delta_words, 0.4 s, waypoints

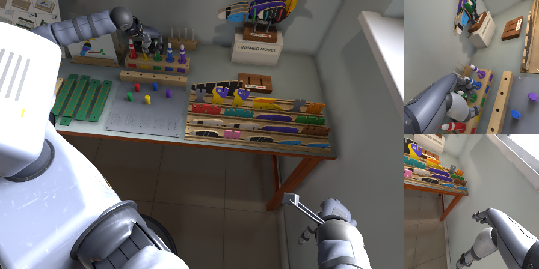R 324 655 183, 0 100 0, 69 0 72, 96, tips 15 -12 123, 21 106 124, 4 106 125, -13 107 122, -28 104 102. L -154 721 876, -3 100 6, -69 2 -72, 26, tips 15 -26 124, 24 -67 126, 6 -67 125, -10 -40 62, -22 -40 56. Base. Camera 1649, 5 83 55, 100 -6 0

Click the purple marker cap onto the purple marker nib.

R right 0 L right 66 down 81 near 111 tipnear 3 cw 6 tipright 2 open 1t500500501i500500500m500500500r500500504l501501504 B500500500
